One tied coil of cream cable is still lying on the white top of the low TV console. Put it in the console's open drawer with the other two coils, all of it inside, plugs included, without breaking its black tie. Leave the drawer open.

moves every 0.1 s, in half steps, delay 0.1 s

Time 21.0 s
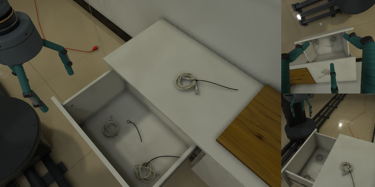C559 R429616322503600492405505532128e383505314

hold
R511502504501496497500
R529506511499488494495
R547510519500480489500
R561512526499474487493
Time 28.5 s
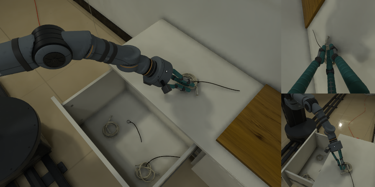C559 R539673360577563503471539412015e436592340

R485436487
R482440484498500501493
R483452481498502501494
R488470488500502500494
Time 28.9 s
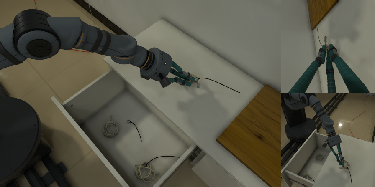C559 R536661358577563503472539412012e433581337

R495486493
hold
hold
hold
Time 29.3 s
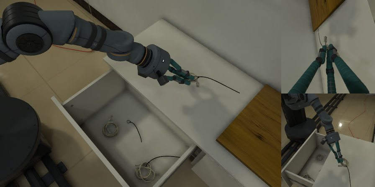C559 R534657356577563502471539413012e432577336

hold
hold
hold
hold
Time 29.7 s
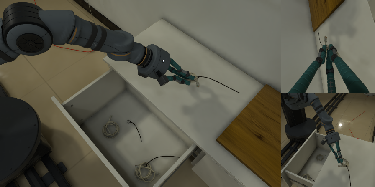C559 R534657356577563502471539413012e432577336

hold
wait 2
R480500489502502504500
R457500477504506505500
R438498462507512506500
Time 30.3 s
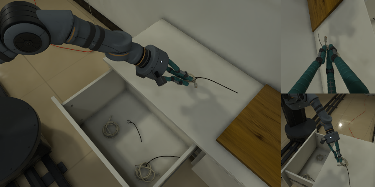C559 R531657355577564502469539413012e431576335

R421502454508516509500
R412502449509516511500
R409502446507518512500
R406502445507520512500
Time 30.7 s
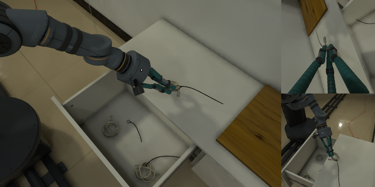C559 R514657345573568497458542420012e421569328

R404502446507520510500
R406504445507520510500
R406508445507520510500
R410520450507520510500
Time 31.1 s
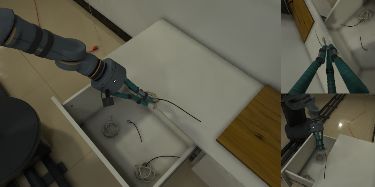C559 R494657333568573491444543429012e408561322

R416534454507522510500
R433552466506520508500
R449568479505516507500
R473584494502512506500
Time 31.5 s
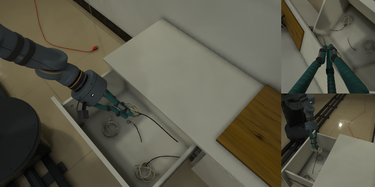C559 R477666325562577485433542439011e400560319

R494596507502508504500
R508600518
R519598522
R527598527
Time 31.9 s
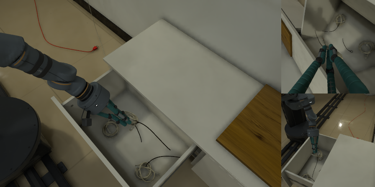C559 R476687326559579483429541443012e404576323

R530598528502500499500
R530596528
R530596528
R528598529
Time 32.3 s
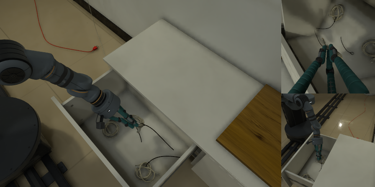C559 R483711333558579483428541444011e414602330

R528596529
R527588527
R526578524
R520564520
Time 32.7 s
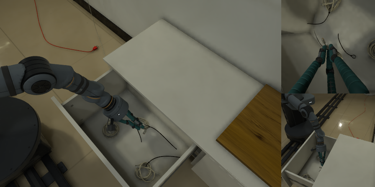C559 R488729338559579483428541443011e418618334

R516552517
R515546515
R515544513
R512538512
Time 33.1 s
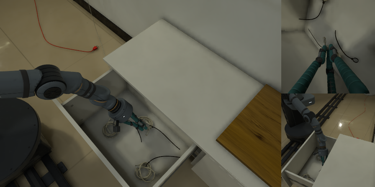C559 R492741341559579483428541444011e420632338

R511530510
R505516507
hold
R500500500
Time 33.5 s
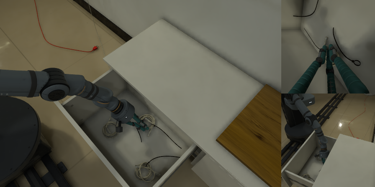C559 R494746343559579483429542444011e420639340

hold
hold
hold
hold
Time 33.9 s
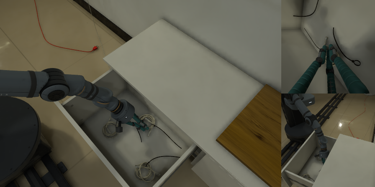C559 R494746343559579483429542443011e420639340

R500502500500500500525
hold
hold
hold
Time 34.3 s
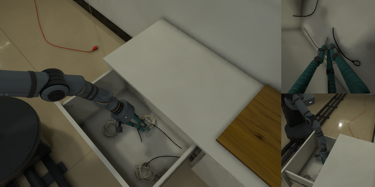C559 R494746343559579483429542443021e420640340

hold
hold
R498494496
R495480493
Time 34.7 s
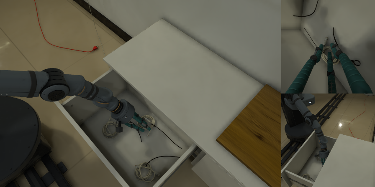C559 R493746343559579483429542443035e420639340

R492462491
R485444485
R480426478500500500503
R477412473
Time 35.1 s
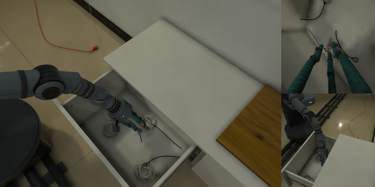C559 R491736340560579483429542443036e419631337

R475404472499500503504
R475400472
R475400472
R474400470500502500500
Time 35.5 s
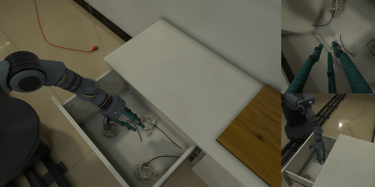C559 R485715334559579484429541443040e415609331

R476398469500502500509
R479398472499502498500
R484396474498500494524
R490394478496500491500
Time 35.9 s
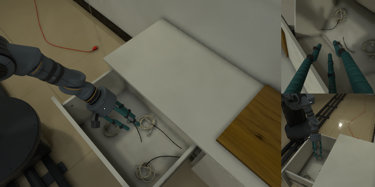C559 R480693329561578484430543443050e408588326

R499394483495502489540
R506400489494502485534
R510412493493502483540
R511430495495502485540
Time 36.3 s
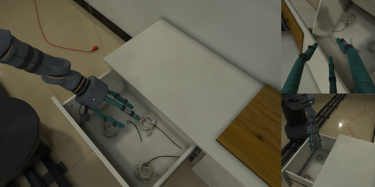C559 R480670325568570481434548441082e399572322

R510454498498500490540
R504480498498500494533
hold
R500500500
